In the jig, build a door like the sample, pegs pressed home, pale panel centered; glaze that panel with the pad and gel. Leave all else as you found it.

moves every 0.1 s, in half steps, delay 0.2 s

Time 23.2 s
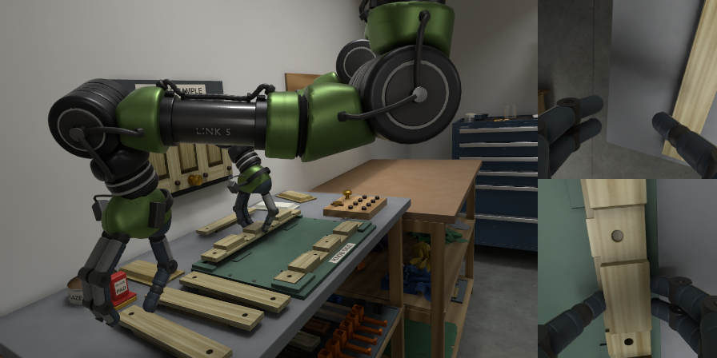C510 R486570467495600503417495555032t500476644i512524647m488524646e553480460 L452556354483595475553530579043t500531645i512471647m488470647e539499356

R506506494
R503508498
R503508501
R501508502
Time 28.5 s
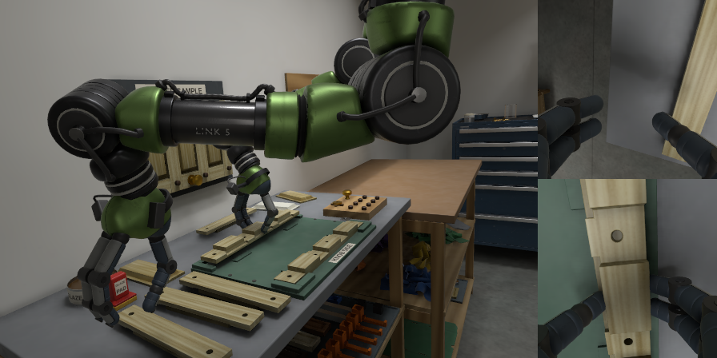C510 R486570467496600503416494554032t500475644i512524646m488524646e552480459 L452556354483595475553530579043t500531645i512471647m488470647e539499356

hold
hold
R504498499
Rt500534485i500469487
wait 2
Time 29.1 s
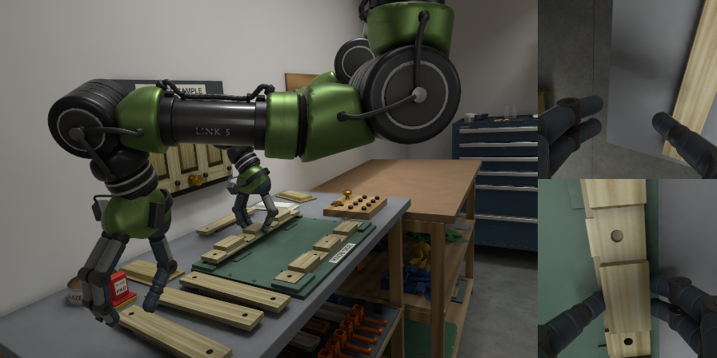C510 R486570467496600503416495554032t500475644i512524646m488524646e552480459 L452556354483595475553530579043t500531645i512471647m488470647e539499356

hold
R505498497499502498500
R507500493
R507502493
R507504496
R506506501
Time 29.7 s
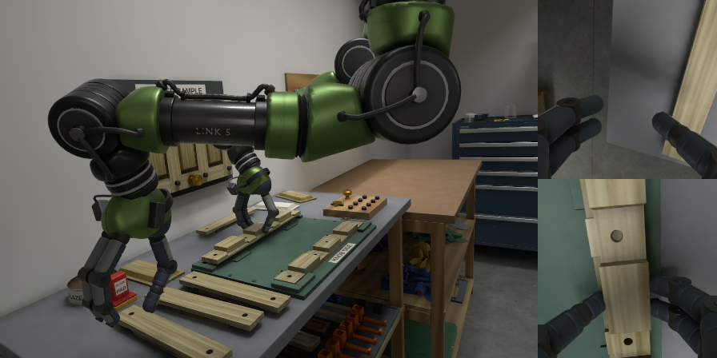C510 R487570466496600503416495555032t500475644i512524646m488524646e552480459 L452556354483595475553530579043t500531645i512471647m488470647e539499356

R507508503
R503508505
R499504506
R493500504
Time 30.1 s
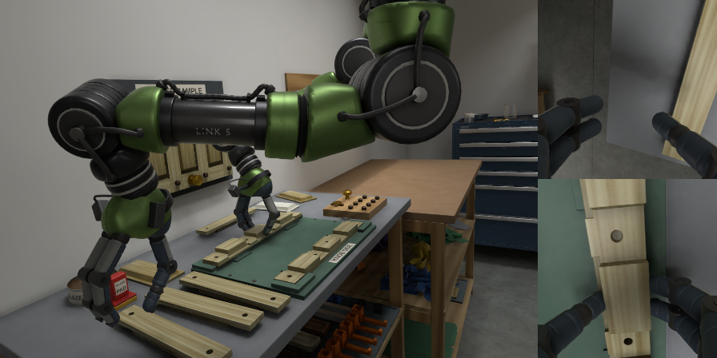C510 R487572466497600503416495555032t500475644i512524646m488524646e552480459 L452556354483595475553530579043t500531645i512471647m488470647e539499356

R495502503
R498504501
R503506501
R507506500
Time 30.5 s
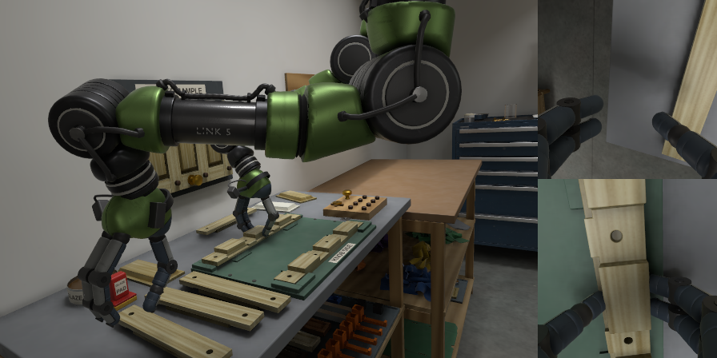C510 R486573466497600503416496555032t500475644i512524646m488524646e549477460 L452556354483595475553530579043t500531645i512471647m488470647e539499356

R507508500
hold
hold
R501498502
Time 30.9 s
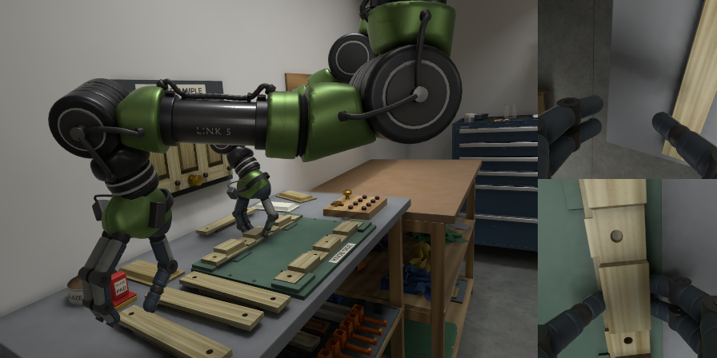C510 R486573466496600503416495555032t500475644i512524646m488524646e549477460 L452556354483595475553530579043t500531645i512471647m488470647e539499356

hold
hold
hold
hold
